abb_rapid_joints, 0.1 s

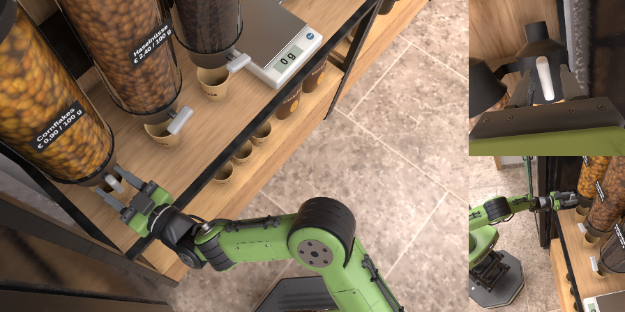R joints -29 52 44 100 16 -53 -20, 407 523 1141, 63 77 -8, -77 63 1, 45. Torso joints 272. Camera 147 283 1942, 35 -1 -94, -6 -100 -1
MoveAbsJ [-28.5,52.4,44.5,100.2,16.3,-53.0,-19.9], vmax, fine, tool0;
g_MoveTo 44.8;
Set_torso [272.2];

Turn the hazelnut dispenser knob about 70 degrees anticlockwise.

MoveAbsJ [-28.1,52.3,45.4,101.5,17.5,-54.1,-18.3], vmax, fine, tool0;
